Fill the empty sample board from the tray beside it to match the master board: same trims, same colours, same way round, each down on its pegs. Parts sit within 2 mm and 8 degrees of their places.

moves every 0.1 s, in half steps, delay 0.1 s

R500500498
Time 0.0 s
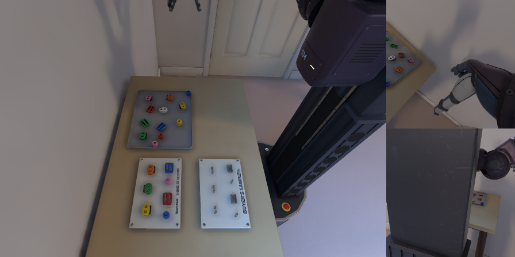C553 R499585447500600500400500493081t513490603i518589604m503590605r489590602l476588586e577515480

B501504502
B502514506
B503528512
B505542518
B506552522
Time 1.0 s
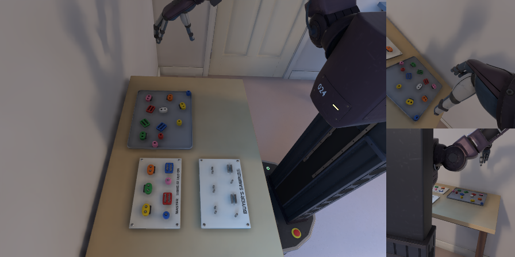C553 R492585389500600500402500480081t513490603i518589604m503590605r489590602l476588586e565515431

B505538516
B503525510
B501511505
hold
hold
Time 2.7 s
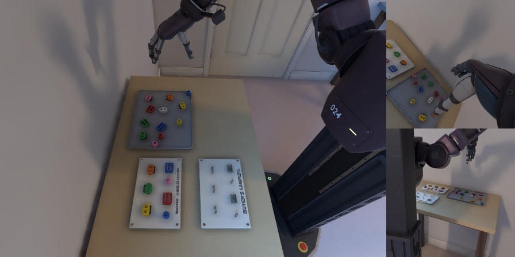C553 R492585374500600500403500477081t513490603i517589604m503581605r489585603l476587586e563515418

Ri497500500m502465460r502455458l506447476
Rm502485469r501477462l504465460
Rr501496479l501488468
Rr500499494l500500485
Rr500500498l501500498
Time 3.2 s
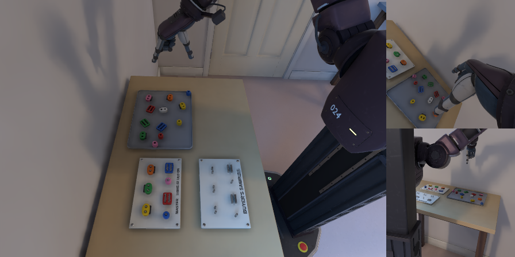C553 R492585374500600500403500477061t513489603i513589604m505537563r491534560l482532554e563515418

R502500500r500500498l501500498
R501498508500502500500
R497494526500504502500
R496492546499508504500r500500498
R496492566497510506500l500500499e532518536
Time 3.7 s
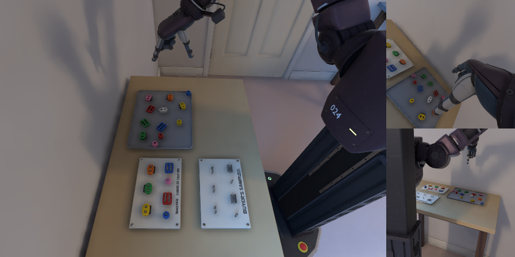C553 R491584377499600500402499479061t513489603i513589604m505537563r491533557l483532551e566517421

R499496583495512505500e541526544
R501502596495514505500e548536551
R506512603493514505500e549552557
R510526601491512503500e548564559
R514544594490510500500e542578558
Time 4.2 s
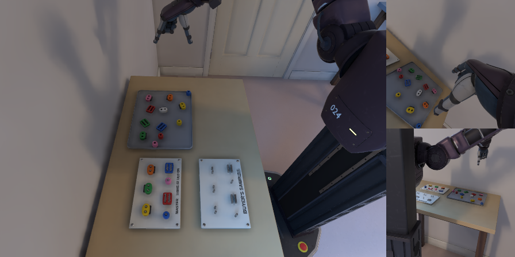C553 R492585398495600495401494489061t513489603i513589604m505537563r491533556l482532550e577527433

R515564578488504498500e533590553
R512580557486498498500e522600547
R507592530487492496500e507608538
R500602498487484496500e491612527
R493604468489476496500e471608513
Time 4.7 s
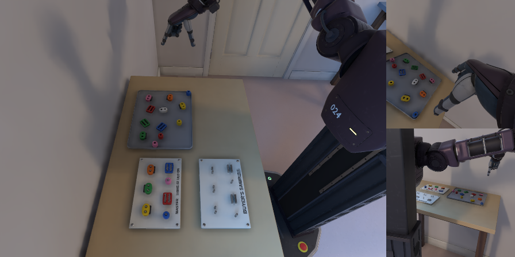C553 R494602413497599483401495489061t513489603i513589604m505537563r491533556l482532550e581550444

R486600441491468496500e455602502
R480590419494462497500e441590489
R475578402498456500500e429582479
R472562393504454503500e424564470
R473546392507452505500e421536464
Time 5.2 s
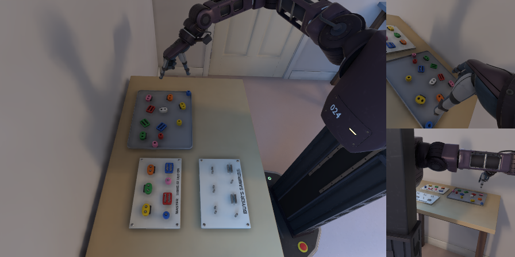C553 R490624396505597477408496460061t513489603i513589604m505537563r491533556l482532550e567571441

R476532396511452508500e422518460
R478520407515456509500e430508459
R480512419517460509500e434500458
R482506432516462511500e440492459
R483500446514468511500e451484465
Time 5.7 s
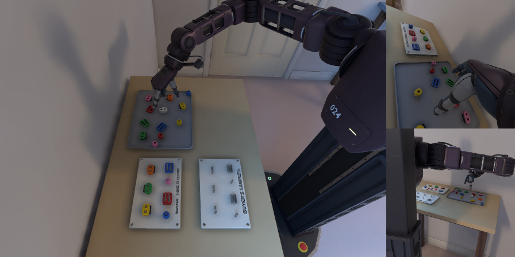C553 R484631375505599490429497430061t513489603i513589604m505537563r491533556l482532550e550573431

R487498459513474508500e463484471
R491494472511482508500e473486479
R495496481507488505500
R498496489504494503500
R501498496502498500500
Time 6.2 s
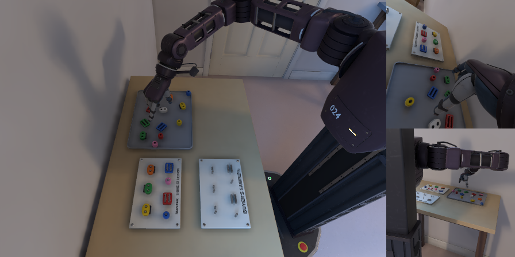C553 R481631367500600499443500418061t513489603i513589604m505537563r491533556l482532550e544570426

hold
hold
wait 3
R505498497
hold
hold
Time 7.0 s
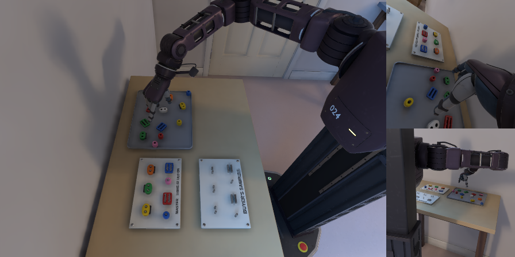C553 R481631367500600500443500418061t513489603i513589604m505537563r491533556l482532550e544570426

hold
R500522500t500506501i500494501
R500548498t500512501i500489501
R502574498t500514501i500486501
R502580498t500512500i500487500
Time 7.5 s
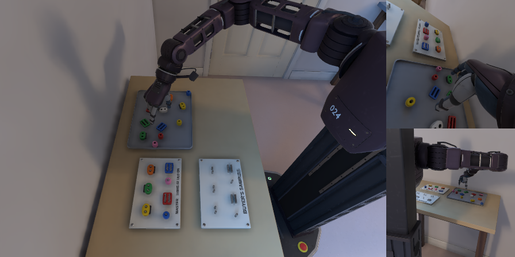C553 R481638367500600500443500418045t513500605i513578605m505537563r491533556l482532550e543573425

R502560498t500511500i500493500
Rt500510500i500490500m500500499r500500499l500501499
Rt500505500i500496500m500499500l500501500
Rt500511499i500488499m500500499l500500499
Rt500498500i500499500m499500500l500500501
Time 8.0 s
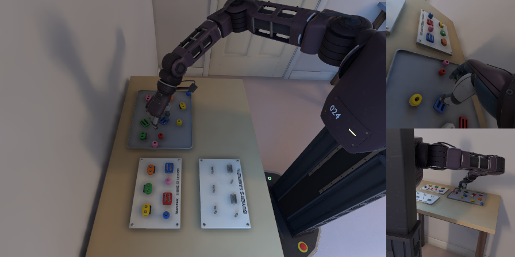C553 R481646367500600500443500418025t513513604i513565605m505536562r491533555l482533550e542577423

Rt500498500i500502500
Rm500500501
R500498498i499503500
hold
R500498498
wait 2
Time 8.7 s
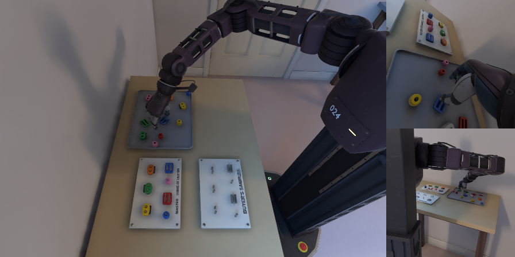C553 R481646367500600500443500418028t513512604i512567605m505537563r491533555l482533550e542577423

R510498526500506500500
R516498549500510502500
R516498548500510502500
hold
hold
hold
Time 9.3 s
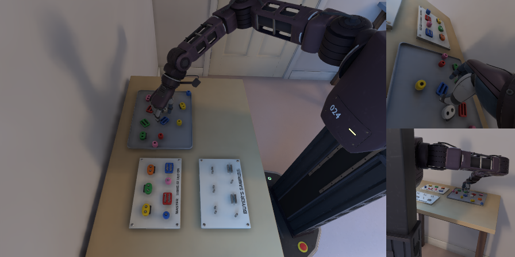C553 R483645374499600500439499421028t513512604i512567605m505537563r491533555l482533550e547576428

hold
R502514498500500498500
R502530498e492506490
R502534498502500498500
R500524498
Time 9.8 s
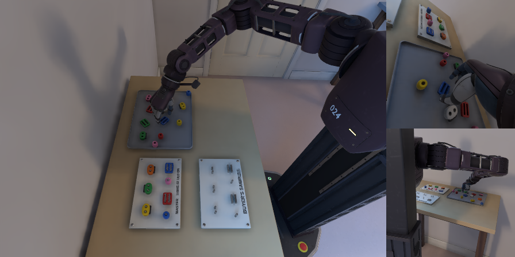C553 R483649374500600500439500421028t513512604i512567605m505537563r491533555l482533550e545577426

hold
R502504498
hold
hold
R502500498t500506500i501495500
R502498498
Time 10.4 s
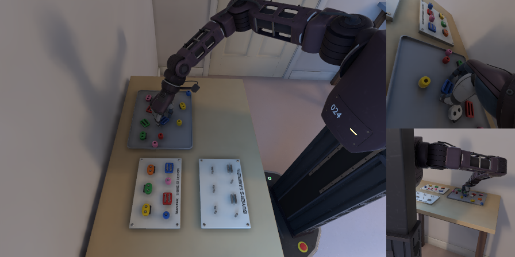C553 R483651374500600500439500421027t513512604i512567605m505537563r491533555l482533550e545577426

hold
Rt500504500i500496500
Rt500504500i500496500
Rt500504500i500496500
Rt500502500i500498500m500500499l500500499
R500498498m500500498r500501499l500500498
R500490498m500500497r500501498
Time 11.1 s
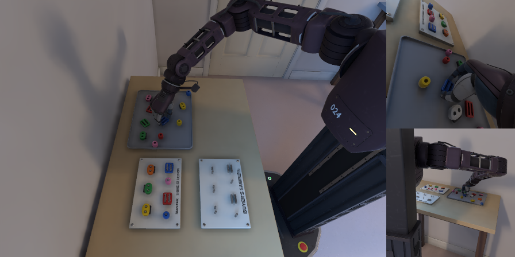C553 R483651374500600501439501421019t513518605i513562605m505537562r491534555l482533549e545577426

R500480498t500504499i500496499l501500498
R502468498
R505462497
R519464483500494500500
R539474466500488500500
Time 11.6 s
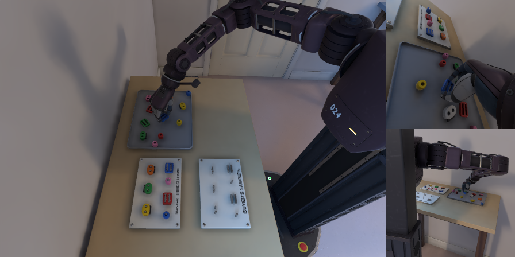C553 R484644373500600501439501420018t513518604i512562605m505537560r492534553l482533548e547575428

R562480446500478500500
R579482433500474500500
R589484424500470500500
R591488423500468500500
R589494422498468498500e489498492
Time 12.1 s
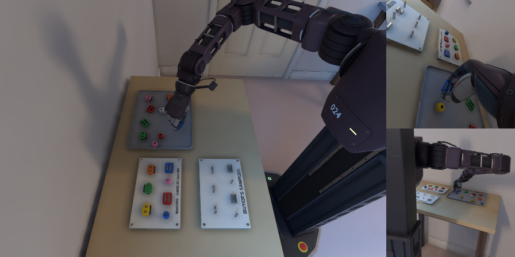C553 R502640358500600501457501410018t513518604i512562605m505537560r492534553l482533548e548574429

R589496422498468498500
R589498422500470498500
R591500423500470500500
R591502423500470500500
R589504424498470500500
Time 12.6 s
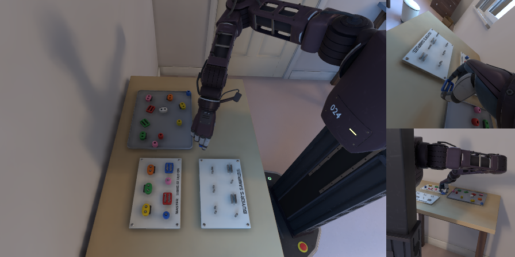C553 R523640340500600501482501402018t513518604i512562605m505537560r492534553l482533548e542576424

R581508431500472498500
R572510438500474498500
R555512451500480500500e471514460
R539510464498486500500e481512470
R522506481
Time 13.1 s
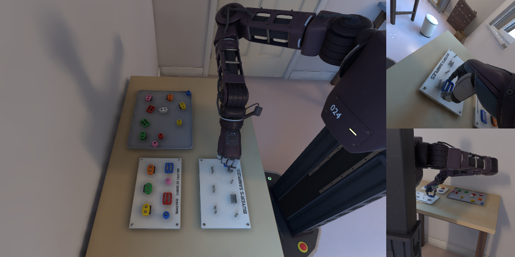C553 R538643327500600500500500400018t513518604i512562605m505537560r492534553l482533548e535580414

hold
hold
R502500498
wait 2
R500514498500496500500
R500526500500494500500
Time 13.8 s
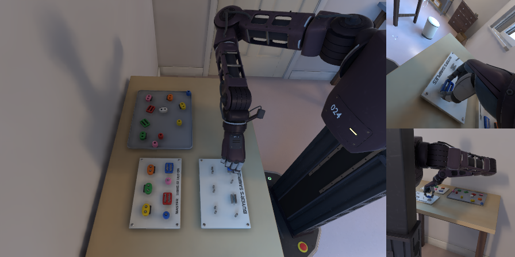C553 R539643326500600500501500400018t513518604i512562605m505537560r492534553l482533548e535581413

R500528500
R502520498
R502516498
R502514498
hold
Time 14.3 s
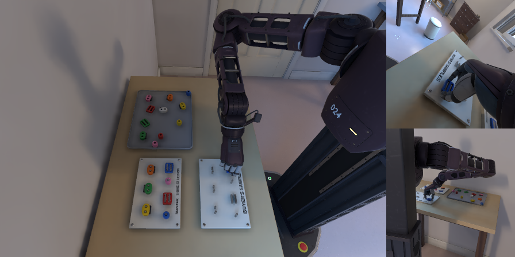C553 R539649326501600500504500400018t513518604i512562605m505537560r492534553l482533548e535584412

R500504498
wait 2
Rt500502500i501498500
Rt500501500i500501500
Rt500498500i500502500
R500502500t500495500i500504500
R500494500i500504500
R500484500
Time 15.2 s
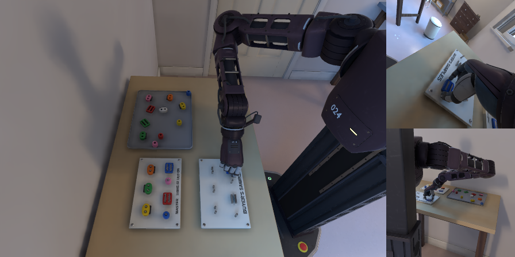C553 R539649326501600500504500400021t513516604i513564605m505537560r492534553l482533548e535584412

R500470498t500496500m500500501l500500501
R498462500r500500501
R483466515502502500500m500500502
R461476534502506500500r500500502l500500501
R435486557500510500500l500500501
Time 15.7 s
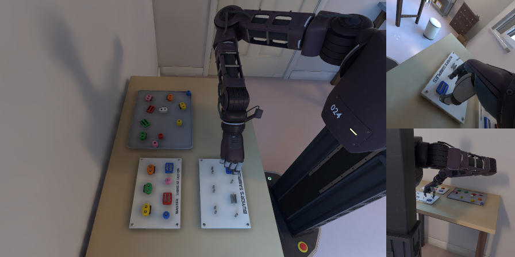C553 R537642328500600501503501400027t513511604i513566605m505537561r492534554l482533549e536579416

R416490572500512500500m500500501l500500501
R406492581500514500500
R404494582500516500500
R404496582500516500500
R404498582502514502500
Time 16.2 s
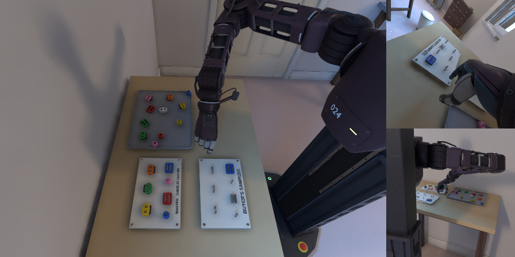C553 R516640346501600500492500400028t513511604i513566605m505537562r492534555l482533550e544574426

R404502582502514502500
R404504582502514500500e505500505
R404506582500516500500e495502495
R402506582500516502500
R404510582502514502500
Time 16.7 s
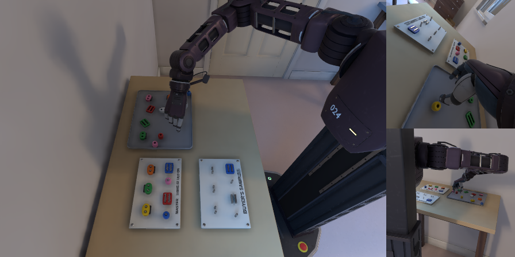C553 R493641366501600500480500402028t513511604i513566605m505537562r492534555l482533550e544574426

R406512581502514500500
R416512574502514500500
R426512564502512500500
R443512549502508502500
R460512533502506502500
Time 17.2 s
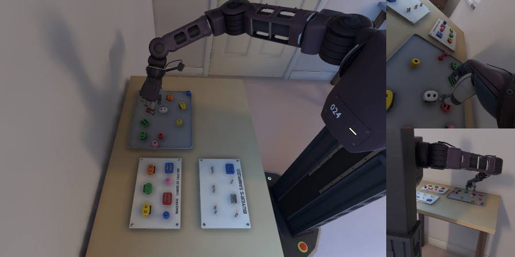C553 R472644385501600500469500405028t513511604i513566605m505537562r492534555l482533550e538580417

R479508517
hold
R502500498
hold
hold
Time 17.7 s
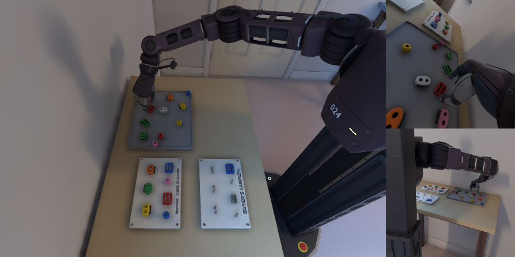C553 R468645388500600500467500405028t513511604i513566605m505537562r492534555l482533550e536581415

R504516501500502500500
R504530503
R504534503
R502524500
hold
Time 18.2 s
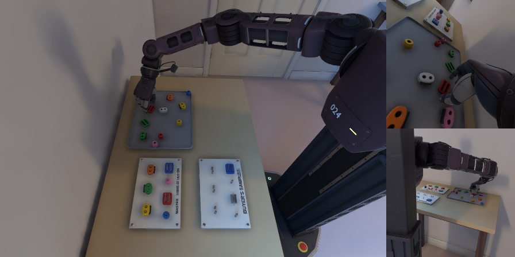C553 R468650389500600500466500406028t513511604i513566605m505537562r492534555l482533550e536584413

R502504498
Ri500501500
hold
Rt500501500
Rt500505500i500496500
R502500498
R502498498
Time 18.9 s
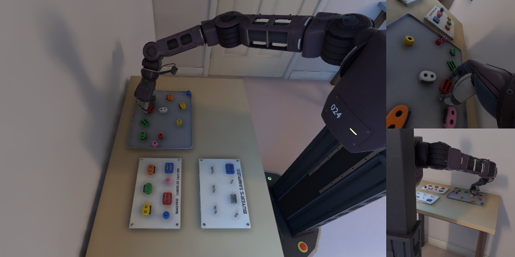C553 R468651389500600500467500406027t512512604i513566605m505537562r492534555l482533550e535585413

Rt500505500i500496500
Rt500504500i500496500
Rt500504500i500496500
Rt500504500i500496500
Rt500502500i500498500m500500499
R502494498m500500498r500500498l501500499
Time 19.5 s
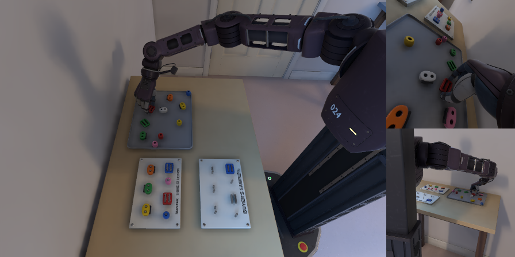C553 R468651389500600500467500406019t512517605i512561605m505537562r492534555l482533550e536584413

R502486498t500504499i500497499
R502474498m500500498r500500498l500500498e500480510
R502464498
R510462490
R526470470500498500500
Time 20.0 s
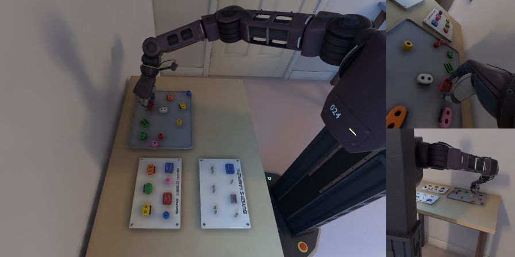C553 R469645388500600500467500406019t512517604i512561605m505537560r492534553l482533548e536580416

R544478447500494500500
R562482424500490500500
R573486409500488500500
R578488404500488500500e513478519
R578490404500490500500
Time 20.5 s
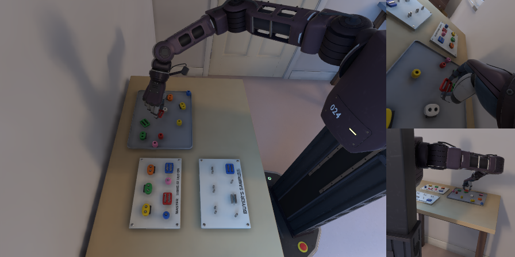C553 R482642371500600501473501404019t512518604i512561605m505537559r492534553l482533548e541575423

R578490404498490500500
R578494404498488498500
R576494406498488498500
R576496404500488500500e478488478
R578498404500488500500e474488473
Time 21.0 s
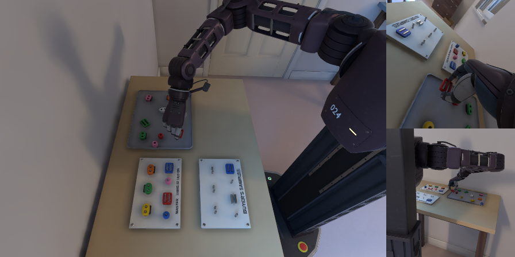C553 R500640349500600501482500402019t512518604i512561605m505537559r492534553l482533548e539573421

R578498404500488500500
R578500406498490498500
R578502404498490500500
R578502404500490500500
R578504402500488500500
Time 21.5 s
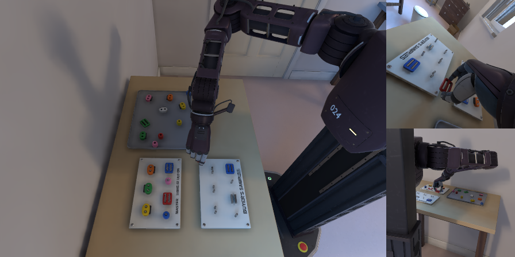C553 R519641326500600501491500400019t512518604i512561605m505537559r492534553l482533548e531573410

R576504404500488500500
R573508409500490500500
R565506418498492500500
R557508433498492500500
R544508449e487516449
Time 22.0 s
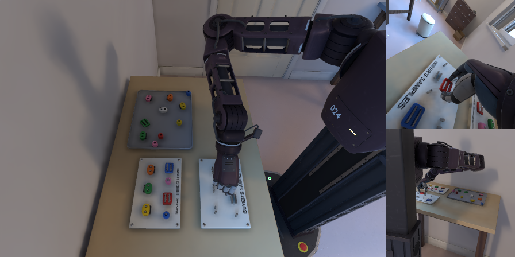C553 R535642306500600500499500400019t512518604i512561605m505537559r492534553l482533548e524581393

R528508468500496500500e492510464
R513506484
hold
hold
hold
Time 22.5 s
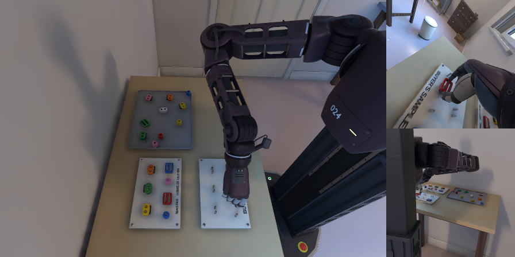C553 R538643302500600500501500400019t512518604i512561605m505537559r492534553l482533548e523583388

hold
hold
R502500498
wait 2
R502510500
R504520503500498500500
R504524503
R502520500
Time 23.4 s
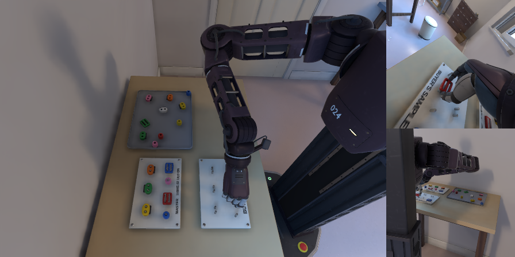C553 R538646302500600500502500400019t512518604i512561605m505537559r492534553l482533548e524584389

R502516498
R500514498
R502510498
hold
hold
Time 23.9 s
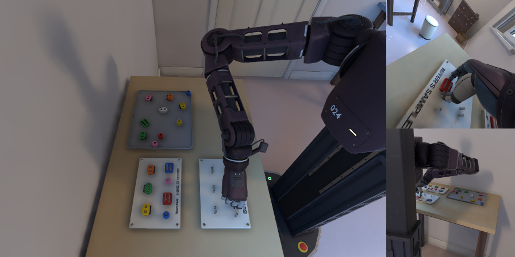C553 R538649302500600500502500400019t512517604i512561605m505537559r492534553l482533548e524586388

hold
Rt500501500i501498500
Rt501500500i500501500
Rt500498500i500502500
R502500498t500495500i500504500
R502494498i500504500
R502482500
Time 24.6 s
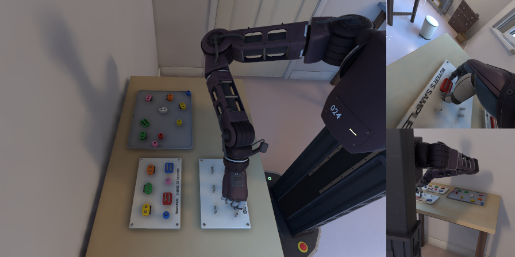C553 R538649302500600500502500400024t512514604i512564605m505537559r492534553l482533548e524586388

R500470500t500498500m500500501r500500501l500500501
R498462502500502500500i500501500m500500502
R482466511500514500500r500500502
R461476528500530500500t501499500m500500502l501500501
R434484549502548500500
